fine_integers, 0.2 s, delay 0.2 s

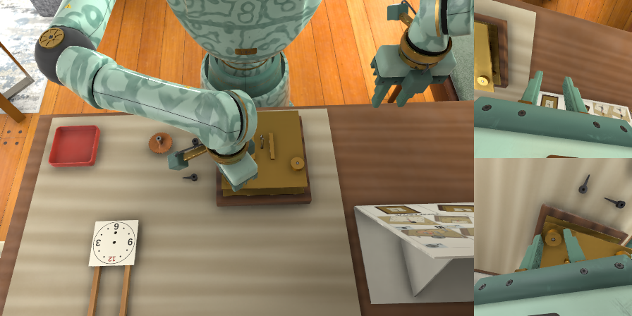R 560 -41 96, 0 0 -100, -85 -53 0, 36. L 446 262 176, 0 0 -100, 0 100 0, 36. Base. Camera 818 -17 706, -44 -2 -90, 2 100 -3
55954,-4095,9623,27470,-15183,-35,3625,44562,26182,17556,-7,-31412,-8,3589,0,0,0

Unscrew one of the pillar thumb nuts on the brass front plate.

55915,-4048,9599,17621,-25944,47,3625,44567,26195,17546,1,-31409,0,3589,6,11,3
